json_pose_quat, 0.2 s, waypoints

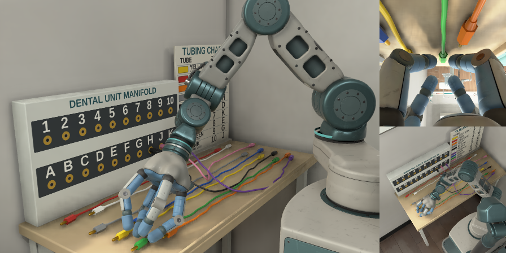R 398 262 857, -4 70 -71, -74 46 50, 32, tips 0 -26 157, 26 0 158, 0 26 157, -25 0 157. Camera -70 745 1212, 58 -79 -23, -81 -59 -1
{"arm": {"position": [0.398, 0.262, 0.857], "rotation": [0.134, -0.380, 0.843, 0.357], "gripper": 0.032, "thumb": [0.000, -0.026, 0.157], "index": [0.026, 0.000, 0.158], "middle": [0.000, 0.026, 0.157], "ring": [-0.025, 0.000, 0.157]}}

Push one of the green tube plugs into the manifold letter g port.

{"arm": {"position": [0.398, 0.265, 0.848], "rotation": [0.137, -0.379, 0.843, 0.357], "gripper": 0.022, "thumb": [0.000, -0.021, 0.157], "index": [0.020, 0.000, 0.158], "middle": [0.000, 0.021, 0.157], "ring": [-0.020, 0.000, 0.157]}}
